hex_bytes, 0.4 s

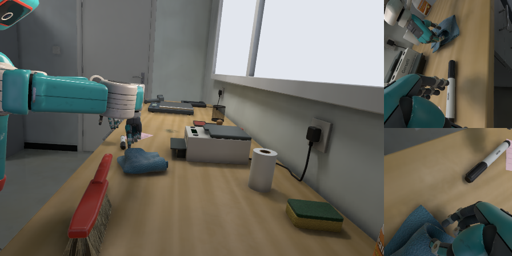R -174 239 723, 14 79 -60, -18 62 77, 10, tips 10 17 82, 10 45 82, 4 29 49, -7 27 43, -14 25 39. L -306 225 895, 0 100 0, -83 0 56, 63, tips 10 8 81, 14 -68 82, 3 -70 83, -9 -70 81, -18 -67 68. Camera 287, 2 22 97, 100 -9 0

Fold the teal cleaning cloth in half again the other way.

7FF80A81D800800800C01800800800800800800800800800800800800800800800800800800800800800000800800800800800800800800800800800800800800800
